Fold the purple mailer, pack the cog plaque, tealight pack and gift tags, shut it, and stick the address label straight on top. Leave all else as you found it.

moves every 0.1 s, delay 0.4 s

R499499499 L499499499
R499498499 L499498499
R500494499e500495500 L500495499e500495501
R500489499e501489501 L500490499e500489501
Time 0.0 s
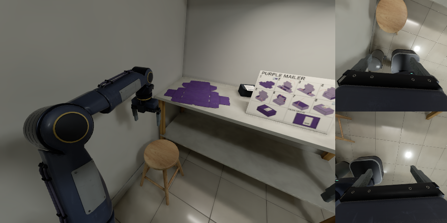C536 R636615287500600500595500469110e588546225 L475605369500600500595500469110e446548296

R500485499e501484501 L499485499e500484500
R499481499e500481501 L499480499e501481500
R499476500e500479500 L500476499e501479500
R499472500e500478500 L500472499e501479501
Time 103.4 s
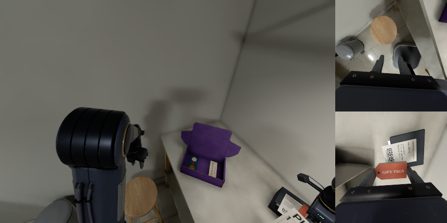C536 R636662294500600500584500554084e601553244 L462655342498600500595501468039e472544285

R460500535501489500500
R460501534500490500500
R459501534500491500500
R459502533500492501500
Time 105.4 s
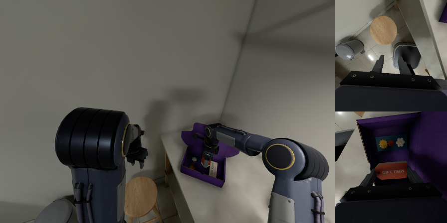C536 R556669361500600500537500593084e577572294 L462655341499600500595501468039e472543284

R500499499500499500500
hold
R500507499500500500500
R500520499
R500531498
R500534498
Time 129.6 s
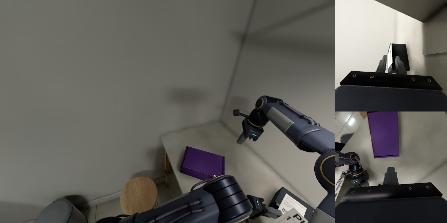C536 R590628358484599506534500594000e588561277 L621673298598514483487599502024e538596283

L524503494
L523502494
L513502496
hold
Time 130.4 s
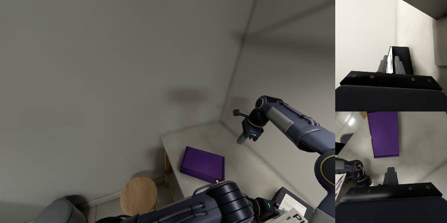C536 R590628358484599506534500594000e588561277 L632675296598514483486599502020e540601281

hold
hold
hold
L498497500
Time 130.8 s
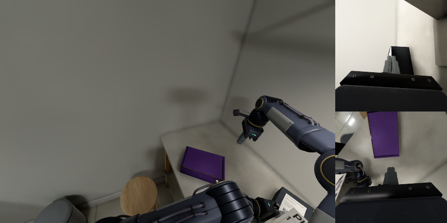C536 R590628358484599506534500594000e588561277 L632675296598513483487599501001e540601281

L496483502
L494465506
L491457510501499500500
L486460513
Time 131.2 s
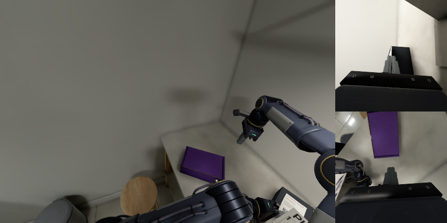C536 R590628358484599506534500594000e588561277 L632674296598512483488599501000e540601282

L477469519501497500500e485470501
L470480524500494500500e487477503
L466490526500493500500
L463497528500492500500
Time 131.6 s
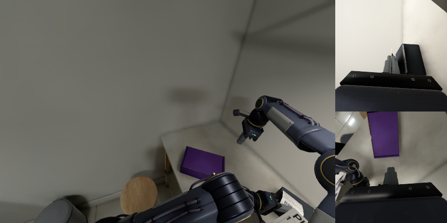C536 R590628358484599506534500594000e588561277 L629661299598514484487599502000e536591281

L461501528500491500500
L462502527500491499500
L463502527500492499500
L462502528500492500500e493497511
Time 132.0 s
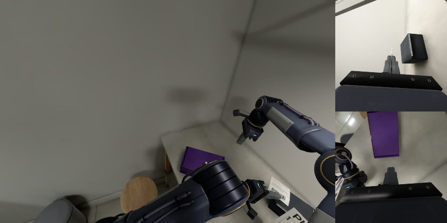C536 R590628358484599506534500594000e588561277 L616654309599514492486599501000e530580283

L461501528500491500500
R498499499 L462501526500491500500
L462502527500491500500
L462502528500491500500
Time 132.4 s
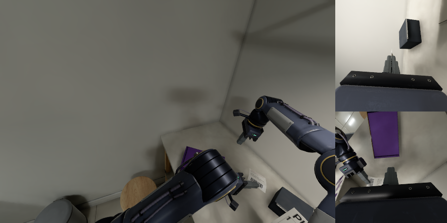C536 R590628358484599506534500594000e588561277 L600655321599514505486599499000e526577288

L462502528500491500500
L462501527501492500500
L462501527501492499500e493503517
L462502526500491499500e494504516
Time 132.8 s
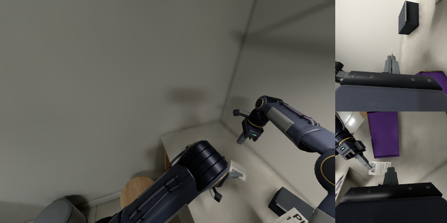C536 R590628358484599506534500594000e588561277 L584656333597514518486599497000e522575293

L464502525500492500500
L469501521500493500500
L479501514500495500500
L487500509500497500500
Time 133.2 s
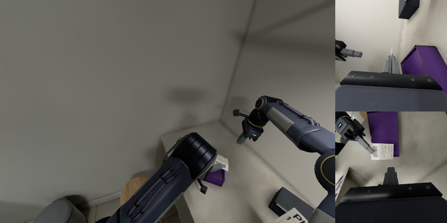C536 R590628358484599506534500594000e588561277 L568657344594514530487599496000e518575300

hold
L498499500
hold
hold
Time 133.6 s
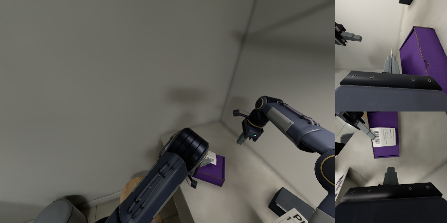C536 R590628358484599506534500594000e588561277 L557658352591514538487599495000e515576306

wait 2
R488512504
R476525508
R470533510
R471531510 L499501500
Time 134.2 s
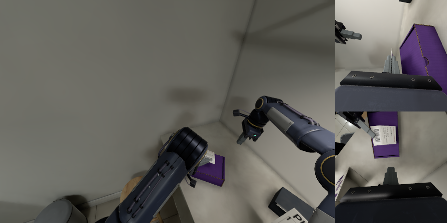C536 R590628358484599506534500594000e588561277 L556658353591514539487599495000e514576306

R470531509 L500506499500500499500
R471530509 L500512498499500498500
R472531509 L500516497499500498500
R474532509 L500516497499500497500
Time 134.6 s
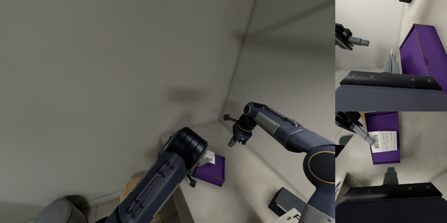C536 R581639361484599505534500594000e586563281 L556658353591514539487599495000e514576306

R475534508 L500516496499500497500
R478536507 L499516497499500497500
R486539504 L499516496
R494539501 L498515495
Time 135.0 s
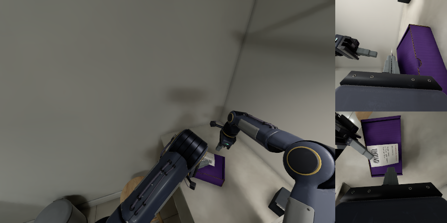C536 R569652365484599505534500594000e582567287 L557663352592512538489599494000e516581309

R499527500 L499508496
R499514499
R499507499
R499506499 L499499499500500500513
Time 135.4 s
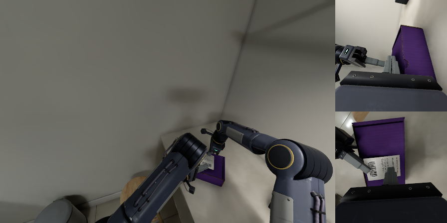C536 R562668368484599505533500594000e579574294 L556670351592510538493599492000e518589313

R500504499 L499497499
L499495499
L499495499
L497497498
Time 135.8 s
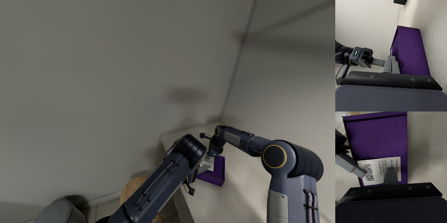C536 R561675368484599506534500594000e579577297 L556672350592510538493599493000e519591314

L486497494
L474495490e496501504
L468490491e494496504
R500502499 L470485497501500501500
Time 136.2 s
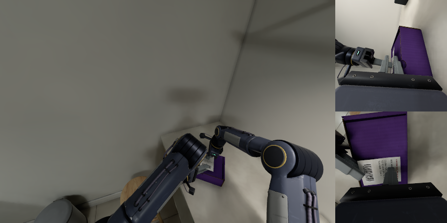C536 R562675368484599506534500594000e579578297 L556670351592510538493599492013e518590314

R499495497e497497499 L472480502
R498488494e497491494 L473477504501500501500
R494487485e499485489 L474476504501500501500
R492492477e500483487 L475476504501500501500
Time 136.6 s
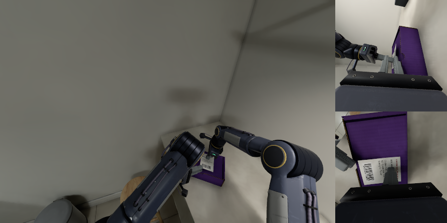C536 R562675368484599506534500594000e579578298 L546668347592510538492599492013e517589315

R490496472e500483486 L474476505501500502500e480478499
R490498473e499485487 L474477505e471474501
R491504477e499491492 L474477505500500501500e470475500
R492511481e500496497 L475477505501500501537
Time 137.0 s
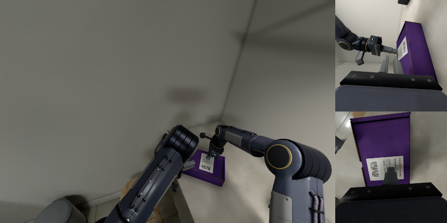C536 R560672364484599506534500594000e579574295 L535658349592511539490599494013e511581315

R496513489e500502502 L485487502
R499511496e500505504 L495495500
R500506499e500504504
Re500502503
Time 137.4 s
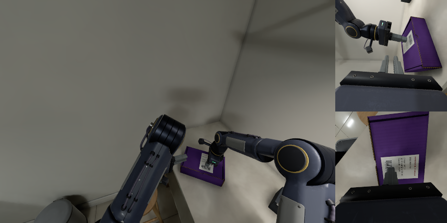C536 R557672354484599506534500594000e579567289 L524649351591513539488599494013e500571315

R500501499
R500499499
R500497499
R500492499 L500499499
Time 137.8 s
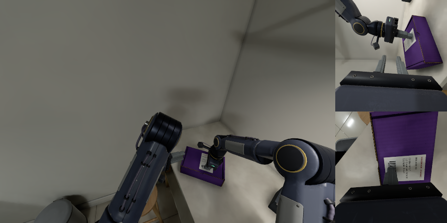C536 R556676352484599506533500594000e578568290 L521646352591513539488599495036e497568314

R503476498
R509461496500500501540
R519457492500500501540
R528462489500500500540
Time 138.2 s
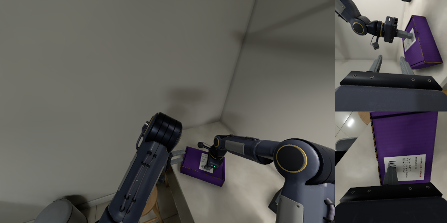C536 R556675352484599505534500594000e578568289 L521647352591513539488599495050e498568314

R533466487500500500540
R534467487500500500540
R534467486500500500534
R531469487
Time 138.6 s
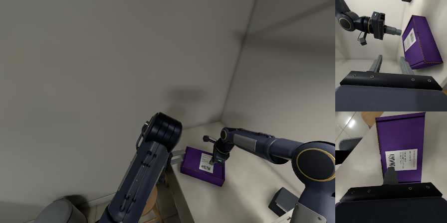C536 R562660350483598506534500594000e581562282 L521647352591513539488599495050e498568314

R519480492
R507493497
hold
R499500499
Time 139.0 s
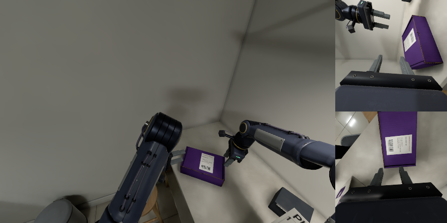C536 R576646345483598506534500594050e587556271 L521647352591513539488599495050e497568314

hold
hold
hold
L500499499
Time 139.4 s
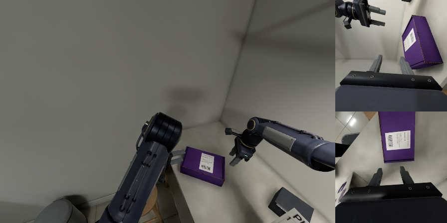C536 R580643344483598506534500594051e588555268 L521647352591513539488599495050e497568314

hold
hold
hold
hold
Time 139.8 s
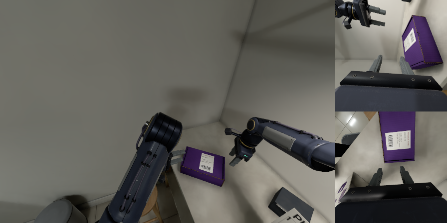C536 R579643344483598506534500594051e588555268 L521647352591513539488599495050e497568314

hold
hold
hold
hold
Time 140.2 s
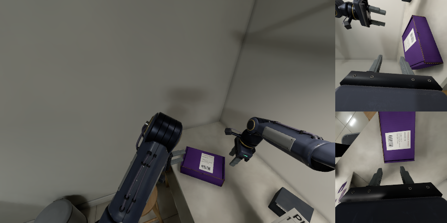C536 R579643344483598506534500594051e588555268 L521647352591513539488599495050e497568314

done
